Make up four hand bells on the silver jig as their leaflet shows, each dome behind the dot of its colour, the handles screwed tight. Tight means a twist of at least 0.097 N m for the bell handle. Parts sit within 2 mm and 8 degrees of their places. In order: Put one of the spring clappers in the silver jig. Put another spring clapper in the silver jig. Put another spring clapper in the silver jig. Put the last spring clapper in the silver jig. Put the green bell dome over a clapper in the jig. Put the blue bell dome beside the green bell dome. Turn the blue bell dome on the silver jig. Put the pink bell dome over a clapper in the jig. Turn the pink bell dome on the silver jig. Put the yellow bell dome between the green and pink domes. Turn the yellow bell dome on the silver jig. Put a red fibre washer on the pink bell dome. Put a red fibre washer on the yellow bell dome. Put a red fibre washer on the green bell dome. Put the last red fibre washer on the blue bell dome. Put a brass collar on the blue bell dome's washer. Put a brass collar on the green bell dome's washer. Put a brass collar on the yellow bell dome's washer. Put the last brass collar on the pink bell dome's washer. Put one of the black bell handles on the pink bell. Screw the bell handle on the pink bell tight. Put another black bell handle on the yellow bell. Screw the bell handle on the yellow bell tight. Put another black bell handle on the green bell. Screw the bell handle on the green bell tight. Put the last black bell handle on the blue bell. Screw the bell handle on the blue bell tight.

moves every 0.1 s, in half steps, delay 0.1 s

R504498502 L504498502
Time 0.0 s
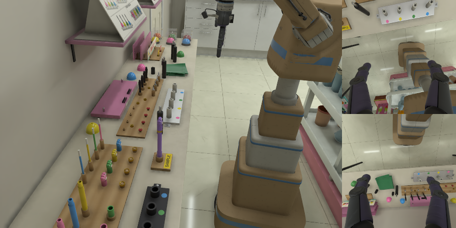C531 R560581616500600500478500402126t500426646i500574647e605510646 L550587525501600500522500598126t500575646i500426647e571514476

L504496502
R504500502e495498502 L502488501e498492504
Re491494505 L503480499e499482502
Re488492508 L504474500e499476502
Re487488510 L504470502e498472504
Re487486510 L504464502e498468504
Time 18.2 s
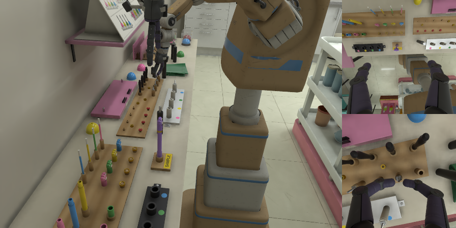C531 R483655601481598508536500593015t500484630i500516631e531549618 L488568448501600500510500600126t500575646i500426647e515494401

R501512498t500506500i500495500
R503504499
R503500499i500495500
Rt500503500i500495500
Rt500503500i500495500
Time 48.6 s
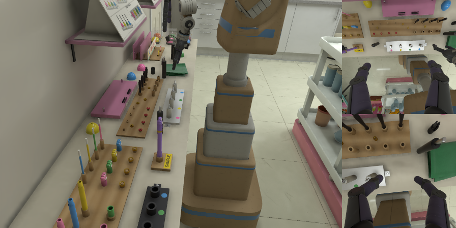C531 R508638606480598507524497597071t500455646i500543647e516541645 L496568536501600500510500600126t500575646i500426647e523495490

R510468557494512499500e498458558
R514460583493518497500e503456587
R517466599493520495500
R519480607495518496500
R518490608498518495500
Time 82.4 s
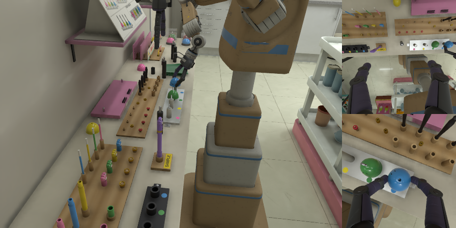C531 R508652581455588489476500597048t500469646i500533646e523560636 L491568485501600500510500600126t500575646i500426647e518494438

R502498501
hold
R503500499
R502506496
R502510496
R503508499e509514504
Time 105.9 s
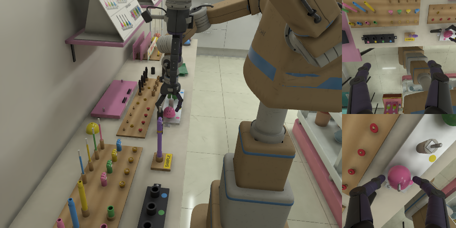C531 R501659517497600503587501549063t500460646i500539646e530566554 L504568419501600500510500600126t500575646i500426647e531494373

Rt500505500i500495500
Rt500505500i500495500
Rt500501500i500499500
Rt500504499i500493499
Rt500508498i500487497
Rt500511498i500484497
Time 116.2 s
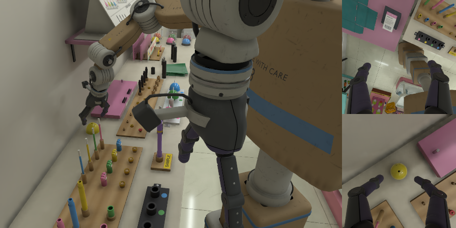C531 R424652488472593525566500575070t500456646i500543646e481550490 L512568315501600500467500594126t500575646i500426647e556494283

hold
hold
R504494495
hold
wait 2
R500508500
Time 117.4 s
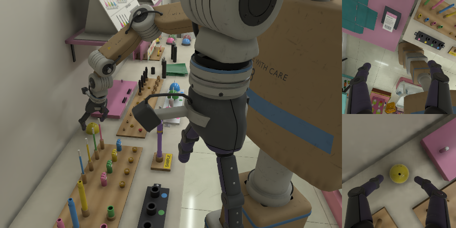C531 R423660489472593524566500575070t500456646i500543646e481556486 L512568315501600500467500594126t500575646i500426647e556494283

R495524507
R498514504t500505500i500495500
R502504501
R502498501t500505500i500495500
Rt500505500i500495500
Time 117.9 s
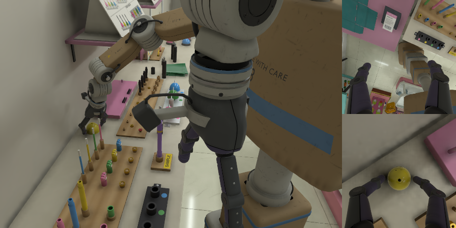C531 R421666491472593524566500575064t500460646i500540647e481563482 L512568315501600500467500594126t500575646i500426647e556494283

Rt500505500i500495500
Rt500505500i500495500
Rt500505500i500495500
Rt500505500i500495500
Rt500502500i500497500
Rt500505498i500491498
Rt500509498i500485497
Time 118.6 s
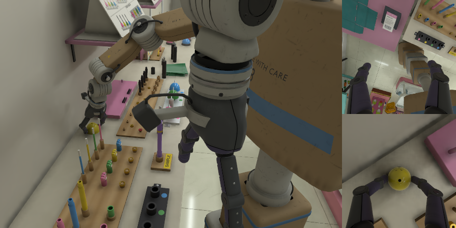C531 R421666490472593524566500576051t500467646i500534647e481563482 L512568315501600500467500594126t500575646i500426647e556494284

Rt500510498i500484497
Rt500511498i500484497
hold
R505486498
R512478499
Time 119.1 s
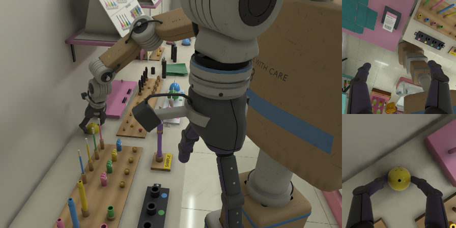C531 R421666490472593524566500576048t500468646i500533647e481563482 L512568315501600500467500594126t500575646i500426647e556494284

R532478497
R558482493
R580472492
R592460490
R590444489501500498500
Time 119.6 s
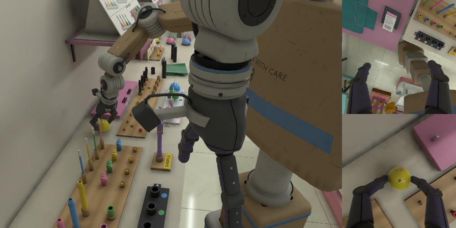C531 R432661489471593525565500576048t500468646i500533647e485556495 L512568315501600500467500594126t500575646i500426647e556494283

R583432491
R580430492
R573436493
R564448493
R554464496
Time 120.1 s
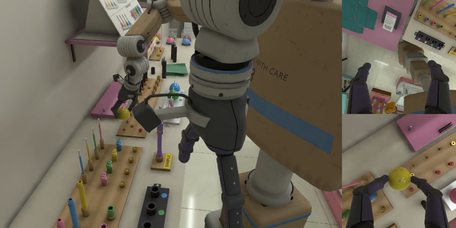C531 R456642487471593524565501576048t500468646i500533647e493546509 L512568315501600500467500594126t500575646i500426647e556494284

R538476497
R523486497
R512492499
hold
hold
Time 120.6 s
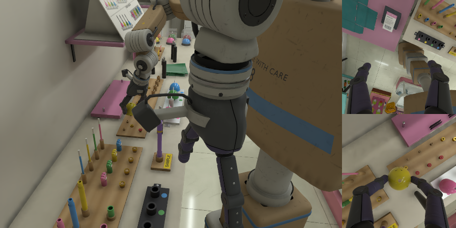C531 R463638486471593525565500576048t500468646i500533647e496544512 L512568315501600500467500594126t500575646i500426647e556494284

hold
B499495495
B498485485
B497475476
B496465467
B494457459
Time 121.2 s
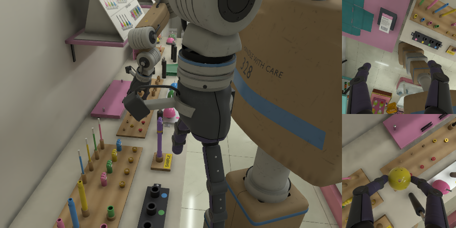C531 R466638496473593526569499573048t500468646i500533647e499544521 L508568323501600501471499596126t500575646i500426647e550494291

B493451452
B492447448
B491443445
B491444445
B492447448
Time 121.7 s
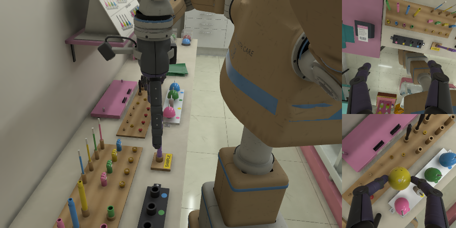C531 R483638543478593531581500559048t500468646i500533647e520544560 L492568365501600500489500599126t500575646i500426647e528494324

B493449451
B494456458
B495465466
B496474475
B498484485
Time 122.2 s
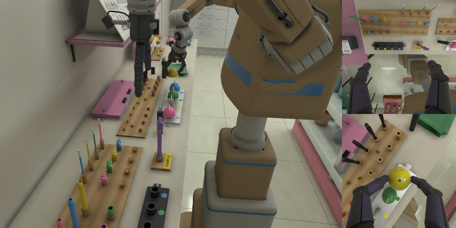C531 R504639580483593533589500545048t500468646i500533647e545544592 L484567403501600500505500600126t500575646i500426647e512494358

hold
hold
hold
hold
hold
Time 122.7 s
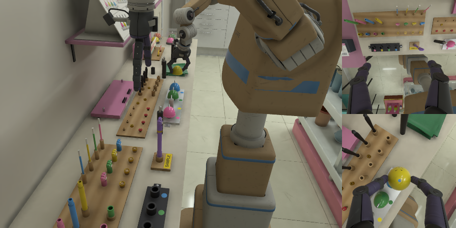C531 R510638587485593534591500542048t500468646i500533647e549544597 L483568410501600500509500600126t500575646i500426647e511495364

R502492486500492500500
R498488464499482502500
R491490435499474502500
R490498408500466500500
R490506397500460500500e420502454
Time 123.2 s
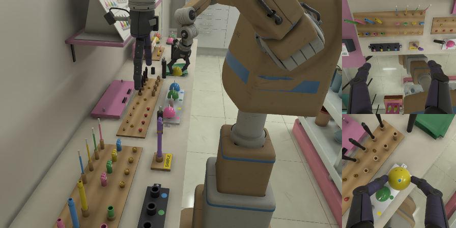C531 R509637580480593531585501553048t500468646i500533647e546545596 L484568411501600500509500600126t500575646i500426647e511494364

R490510393500458500500e410500441
R490508397500462500500e412502431 L503498497
R491510396500464500500e411504419 L503498497
R492512409500466500500e434512432
R494512425499466497500e463516451
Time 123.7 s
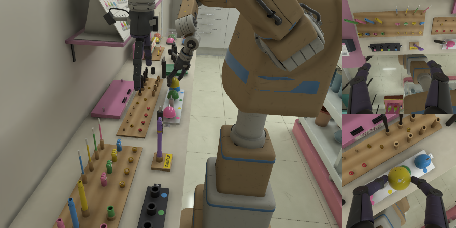C531 R505640554470593524563500578048t500468646i500533647e522546579 L483568411501600500509500600126t500575646i500426647e511494364

R497520448498474499500
R499528471499486502500
R502532490
R503532497e515534511
R503526499
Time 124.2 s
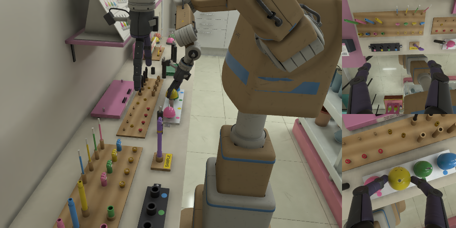C531 R503648539466593516544500590048t500468646i500533647e517553570 L484568411501600500509500600126t500575646i500426647e511495364

R503520499500500500500
hold
R503500499
hold
hold
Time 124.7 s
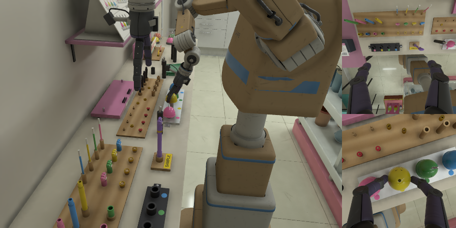C531 R503653539466593517544500590048t500468646i500533647e519557571 L484568411501600500509500600126t500575646i500426647e511494364

hold
hold
R504496502
hold
R504498502
hold
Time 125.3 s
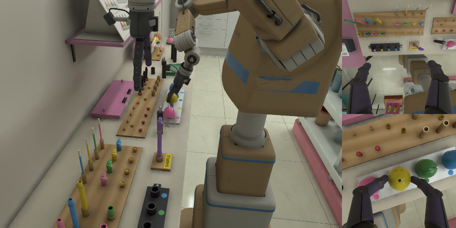C531 R504652539466593516544500590048t500468646i500533647e519557572 L484568411501600500509500600126t500575646i500426647e511494364

hold
hold
R501500494
R500502491
R501506494
R503508497
